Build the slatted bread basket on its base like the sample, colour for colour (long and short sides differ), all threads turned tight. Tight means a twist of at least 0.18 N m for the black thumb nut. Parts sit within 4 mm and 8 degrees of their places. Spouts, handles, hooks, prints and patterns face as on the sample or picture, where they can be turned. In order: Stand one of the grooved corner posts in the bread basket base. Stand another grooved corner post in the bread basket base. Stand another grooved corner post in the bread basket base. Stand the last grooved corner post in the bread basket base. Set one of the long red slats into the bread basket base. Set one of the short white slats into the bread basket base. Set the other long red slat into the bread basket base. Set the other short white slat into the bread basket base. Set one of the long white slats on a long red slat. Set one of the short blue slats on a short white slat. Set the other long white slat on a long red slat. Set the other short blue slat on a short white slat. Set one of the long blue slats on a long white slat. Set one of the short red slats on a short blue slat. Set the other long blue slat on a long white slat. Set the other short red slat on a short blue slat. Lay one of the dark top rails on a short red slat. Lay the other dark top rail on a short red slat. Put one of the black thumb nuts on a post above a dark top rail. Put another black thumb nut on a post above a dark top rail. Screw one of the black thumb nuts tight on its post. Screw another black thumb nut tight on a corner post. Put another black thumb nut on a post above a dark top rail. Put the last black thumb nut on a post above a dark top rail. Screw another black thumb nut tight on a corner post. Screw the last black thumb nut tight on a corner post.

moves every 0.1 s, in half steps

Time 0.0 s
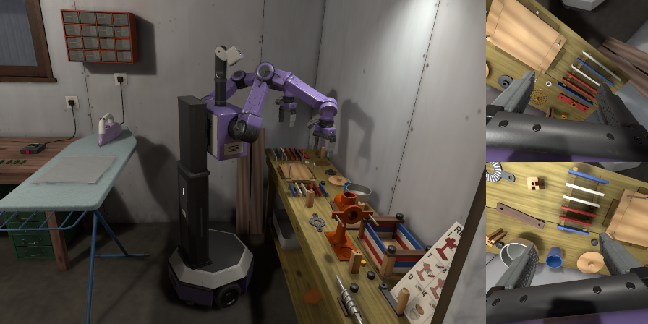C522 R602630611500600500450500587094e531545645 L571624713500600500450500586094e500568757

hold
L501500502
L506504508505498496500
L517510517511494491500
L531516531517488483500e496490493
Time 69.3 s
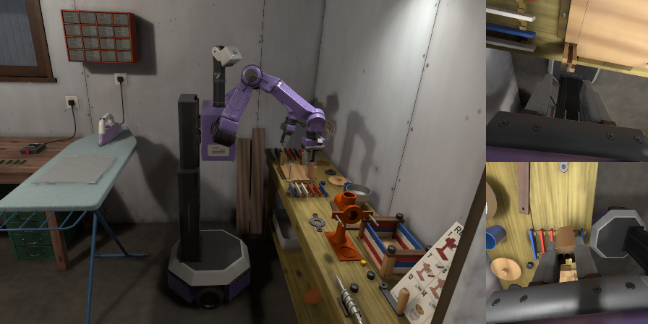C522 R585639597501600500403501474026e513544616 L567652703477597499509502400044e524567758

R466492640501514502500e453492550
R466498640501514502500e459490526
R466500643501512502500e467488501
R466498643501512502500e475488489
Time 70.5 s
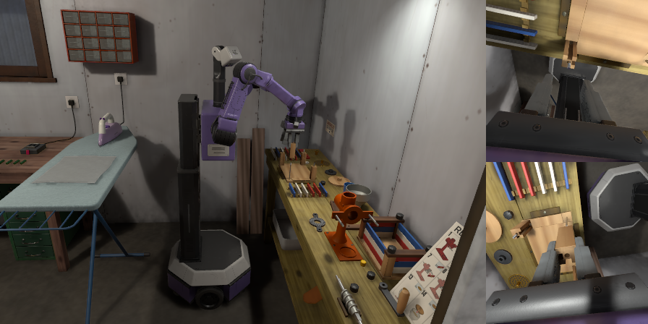C522 R572637651500600500400500490026e506542619 L567649703477597500509502400044e524566758

hold
hold
R500516500
R502532499
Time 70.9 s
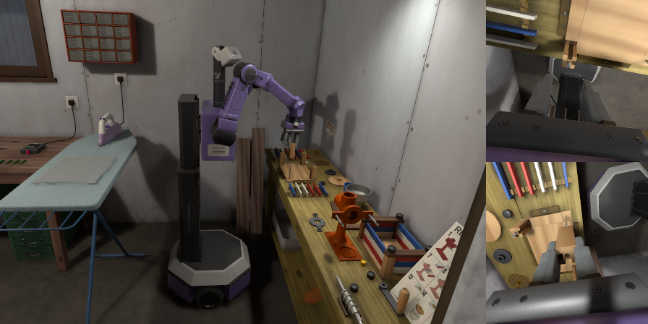C522 R572638651500600500400500490026e506542618 L567649703477597500509502400044e524566758

R502544499
R502544499
R500536500
R500528500
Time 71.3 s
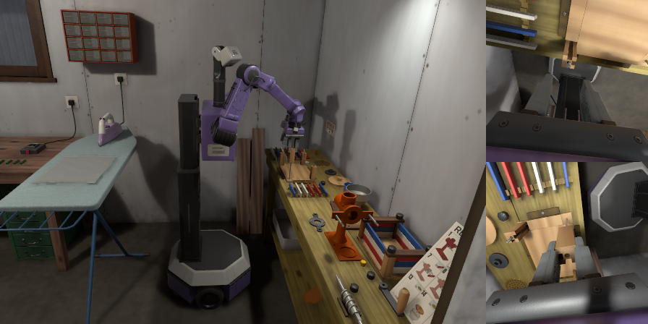C522 R572645651500600500400500490026e510543620 L567649703477597500509502400044e524566758

R500518500
R500510500
hold
hold
hold
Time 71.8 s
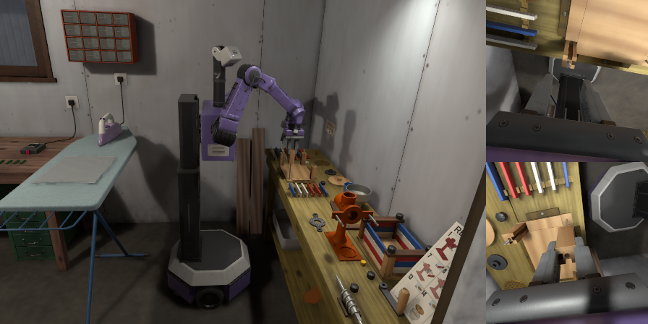C522 R572647651500600500400500490026e511544620 L567649703477597500509502400044e524566758

R499516498
R499534498498502501500
R499560498
R500578500e549524509
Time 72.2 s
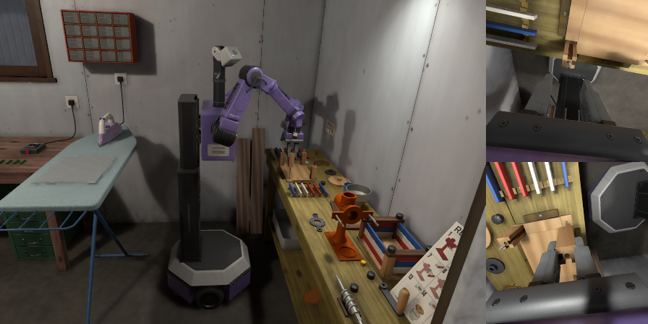C522 R572652651500600500400500491026e513545621 L567649703477597500509502400044e524566758

R499588498497500500500e555530509
R499588498497500500500e553532513
R499574498e541530518
R499558498e531524518
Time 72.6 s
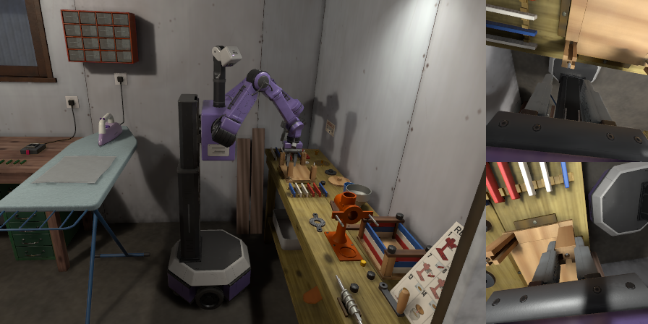C522 R572666651499600499400499491026e521549623 L567650703477597500509502400044e524566758

R499544498e523520518
R499532498
R499522498
hold
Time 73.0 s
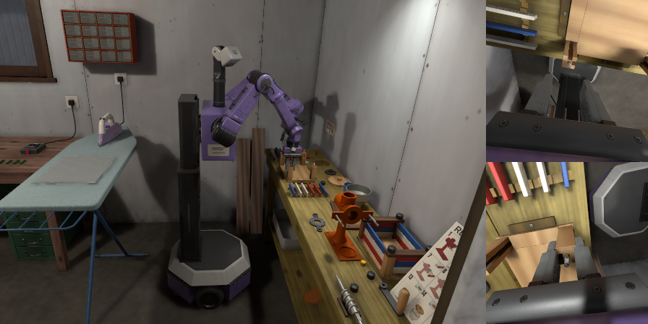C522 R572671651500600499400499491026e524552625 L567649703477597500509502400044e524566758

hold
hold
R499502498498500501518 L503500510499494498480
R499498498 L508502522499486498500
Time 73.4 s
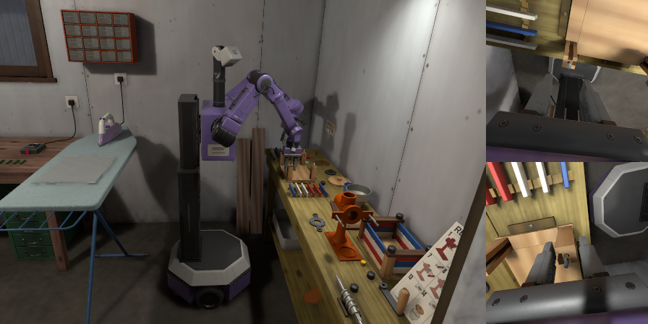C522 R572671651499600499400499491044e524552625 L567650703477597499510501401044e523566758

R500484500 L516504541500474497500
R502462499 L523506556501464494500
R505436491 L528508568502458493500
R512420477502500499480 L532508575502454493500
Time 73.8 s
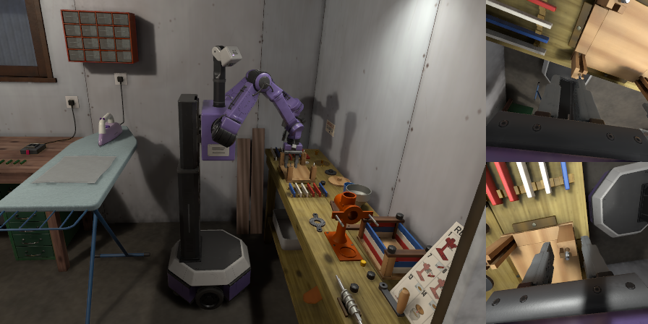C522 R573665650499600498400499491044e522550624 L571651712480598495528501404024e521566762

R526426447 L533510577502452493500
R539446418 L534510578502450493500
R550472395 L534510578505450493500
R556492383 L534510578505450493500
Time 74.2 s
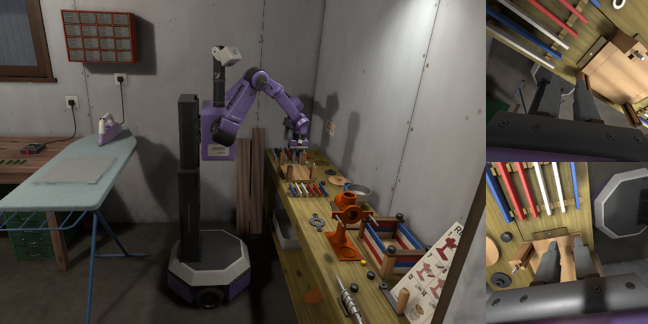C522 R579656638500600499400500491024e520547615 L576652724485599492553501415024e517567767

R556518383500500500500 L534510581505450493500
R551542390 L534510581505452493500
R541570411 L534510581506452495500
R528586437e557542484 L534510581506452495500e493508516
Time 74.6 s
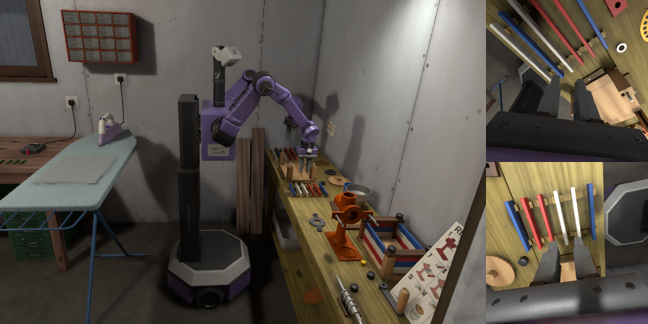C522 R586663621499600500400499491024e526550605 L582654737491599491574501433024e515567771

R517586465e551540499 L533512580506450495500
R507570484e539532506 L531512578506450495500
R502544496500500497500e524520506 L528518573507450496500
R500522500 L525524568507450496500
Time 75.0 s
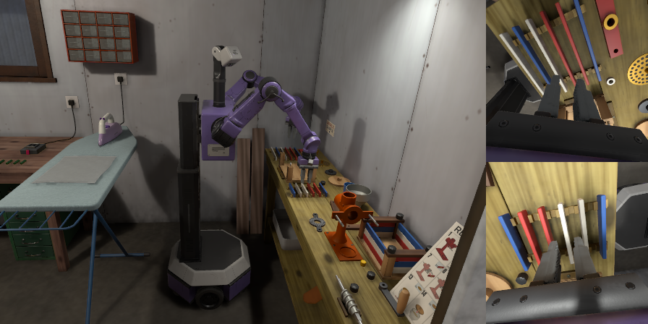C522 R588674618500600500400500491024e533556605 L587656749496600492589501455024e514569773

L523532559507452496500
L520540551507452496500
L516548544509452498500
L513554534509450498500
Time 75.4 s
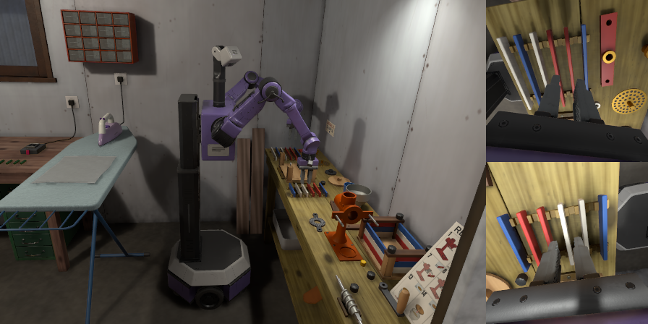C522 R588674618500600500400500491024e534556605 L590662757498600496598501481024e516570772

L509560524507452499500
L506562516507456499500
L503556510504464499500
L501544504504472499500
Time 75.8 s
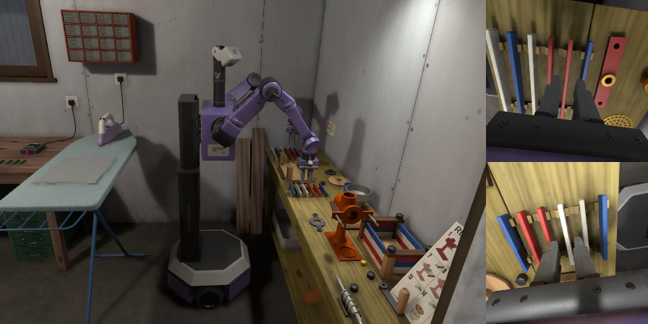C522 R588674618500600500400500491024e534556605 L591672760499600499600501504024e520572769

L500528503
hold
hold
hold
hold
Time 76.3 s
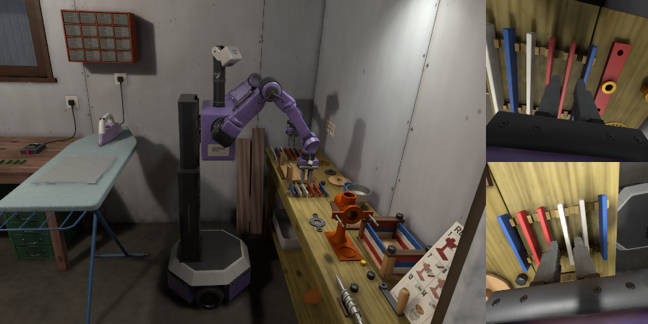C522 R588674618500600500400500491024e534556605 L591674760500600500600500509024e522572768

R500518500 L499518498
R499538498 L497538500500502500500
R499552498 L497552500
R500554500 L497554500
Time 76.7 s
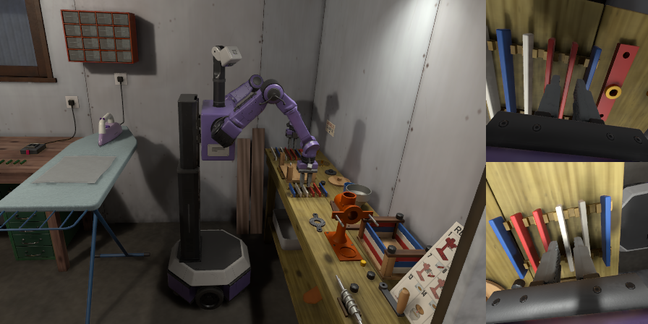C522 R588680618500600500400500491024e536558606 L590680760499600500600501509024e523574768

R500542500 L499542498
R500528500 L500528500
hold
R500506500
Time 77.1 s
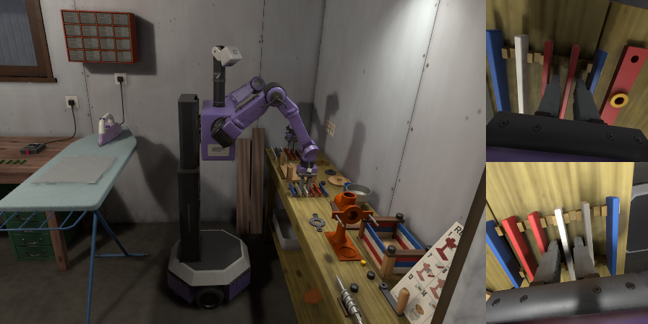C522 R588684618500600500400500491024e539562606 L590684760499600500600501508024e525577767

hold
R498502501500500500476 L499500498500502500476
hold
hold
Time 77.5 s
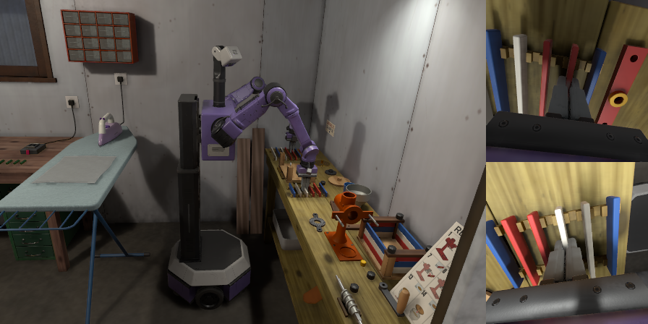C522 R588684618500600500400500491006e539562606 L591684760500600500600500508007e525577767

L497500500500500500500
hold
L497500500
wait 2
L497480500
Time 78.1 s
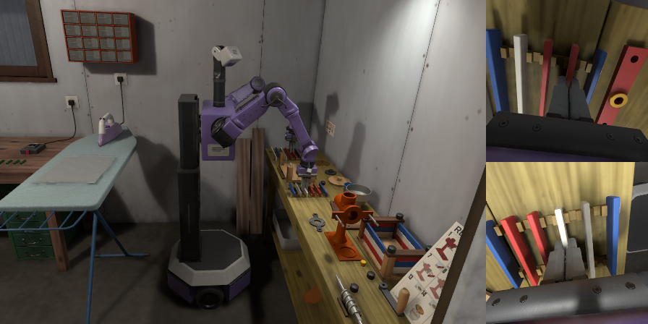C522 R588684618500600500400500491006e539562606 L591685760500600500600500509006e525577767

L497458500
L497422500
L499394498e460456508
L501374494
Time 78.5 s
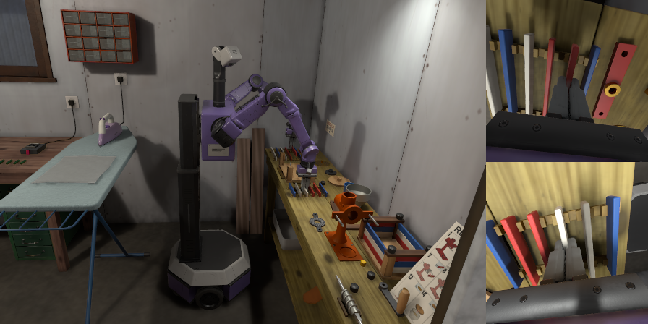C522 R588684618500600500400500491006e539562606 L590675760500600500600500508006e522572768

L503370485
L508388454
L514416420
L517452389
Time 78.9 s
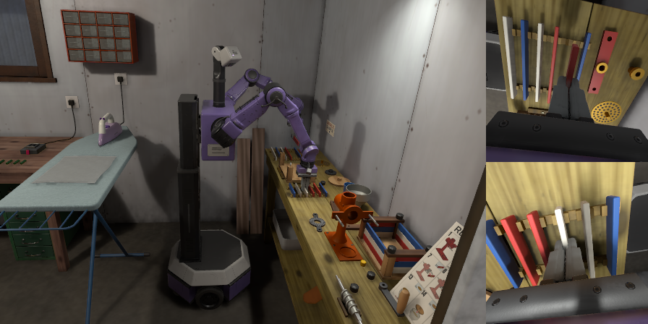C522 R588684618500600500400500491006e539562606 L591657755500600500600500508006e517565765

L522478370
L521494360
L523498356500498500500
L521500354
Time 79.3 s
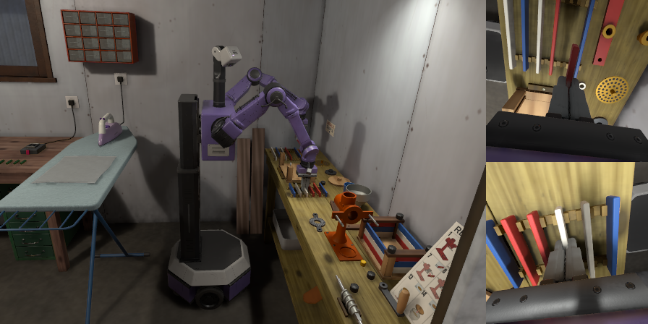C522 R588684618500600500400500491006e539562606 L595654734500600500600500508006e522562754

L521500354
L521500354
L520500356e535520421
L521500360
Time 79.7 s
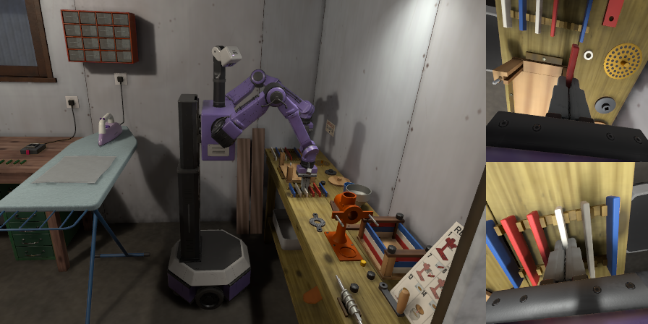C522 R588684618500600500400500491006e539562606 L598654711500600501600500509006e528564740

L519500370
L517500392
L512500417499498498500
L507500450
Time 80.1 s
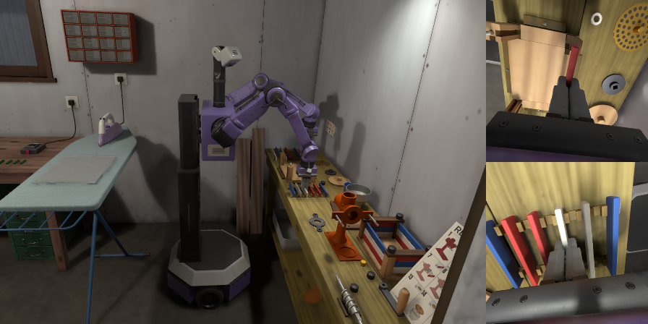C522 R588684618500600500400500491006e539562606 L601654692500600501600500509006e532568728

hold
hold
hold
hold
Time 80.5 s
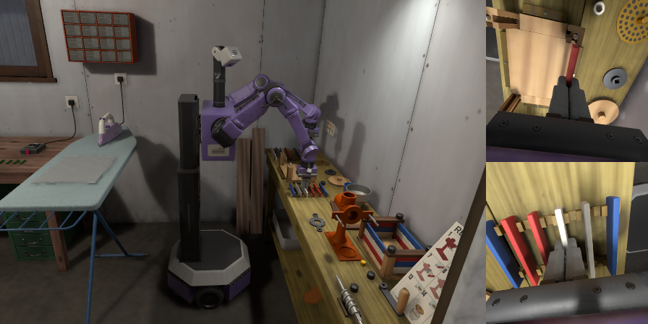C522 R588684618500600500400500491006e539562606 L601654689500600500600500510006e533568726

L498518501500502500500
L498534501
L498548501
L500548500
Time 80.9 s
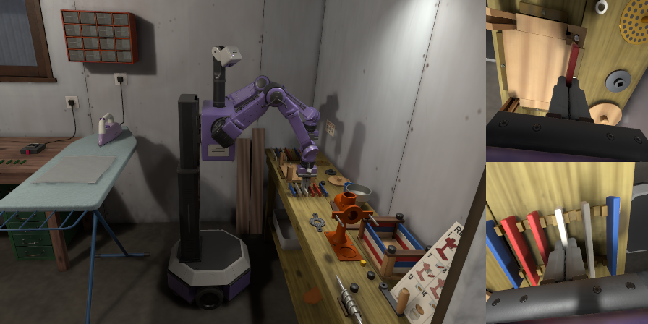C522 R588684618500600500400500491006e539562606 L601659689500600500600500509006e534570726

L500542500
L500534500
L500520500
L500510500
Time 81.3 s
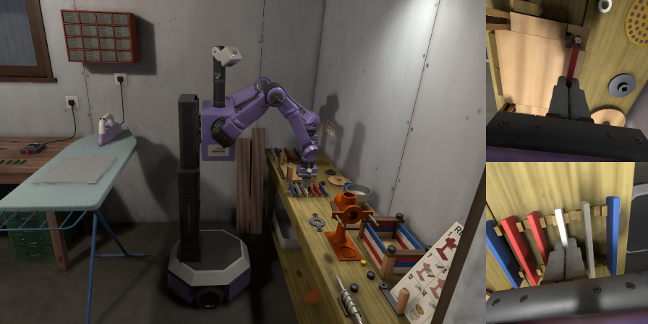C522 R588684618500600500400500491006e539562606 L601664689500600500600500509006e535572726

hold
hold
hold
L500516500
L500536500
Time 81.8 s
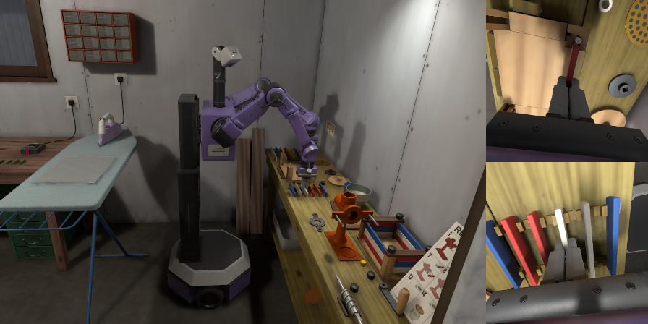C522 R588684618500600500400500491006e539562606 L601666689500600500600500509006e535573726

L500562500
L500574500
L498572501
L500560500
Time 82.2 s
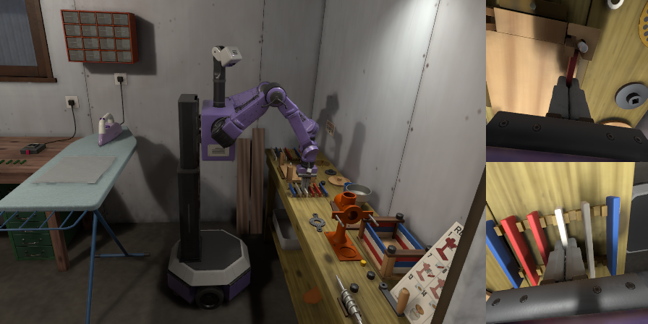C522 R588684618500600500400500491006e539562606 L601677689500600500600500509006e538578724

L500546500
L499534498
L500522500
hold
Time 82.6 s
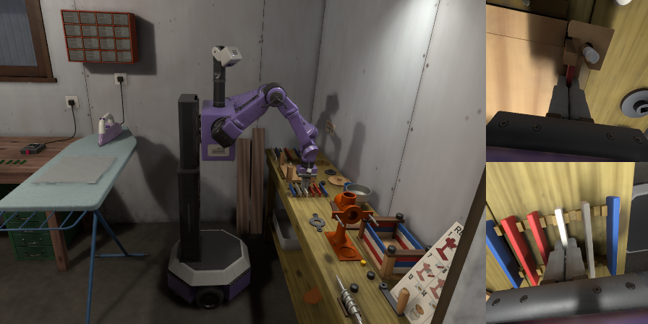C522 R588684618500600500400500491006e539562606 L601682689500600500600500509006e540581723

hold
hold
R500480500 L498502501498500501518
R500460500 L498500501
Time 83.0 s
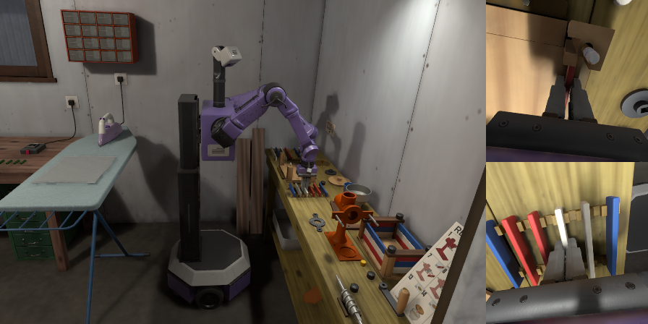C522 R588684618500600500400500491006e539562606 L601682689500600500600500509024e540581723

R500432500500494500500 L498484501
R500416500500488500500 L500458500
R500416500500474500500 L500426500
R499426498500464500500 L498400501
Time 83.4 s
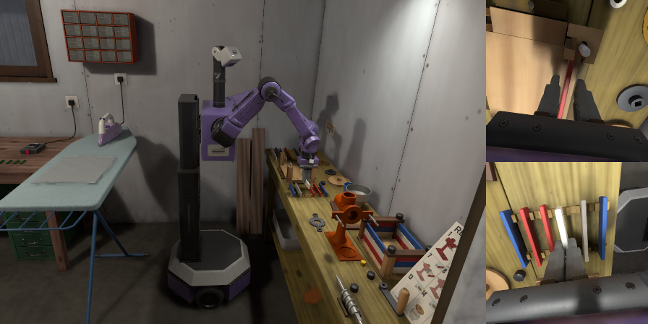C522 R588671618500600500401500483006e533556604 L601675689500600500600500509024e539579724

R500436500498456501500 L497386513
R500442500498452501500 L492386530
R499444506500450500500 L483410564
R499450508501450502500 L473442596
